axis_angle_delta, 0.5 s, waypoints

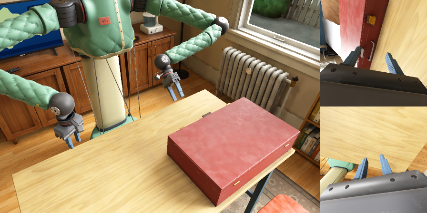R 655 -487 193, 0 0 -100, 45 -89 0, 33. L 662 82 190, 74 -4 -67, -67 1 -74, 70. Base. Camera 1410 -602 939, -62 47 -63, 60 80 1

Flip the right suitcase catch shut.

right position: 0.0 0.0 0.0
left position: 0.0 0.2 0.2; rotation: -0.02 0.98 0.21 0.2
base: 0.0 0.0 0.0
